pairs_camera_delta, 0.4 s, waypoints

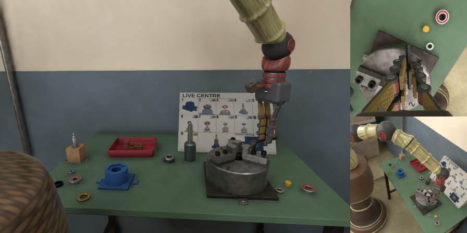R 293 66 669, 1 96 28, 39 26 -89, 6. Base. Camera 1168, -1 -96 -28

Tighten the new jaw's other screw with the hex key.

position x=+1 y=-9 z=-4 rotation rx=-0.1 ry=+1.4 rz=+0.6 grip=-6 | base forward=+0 left=+0 turn_left=-0.1
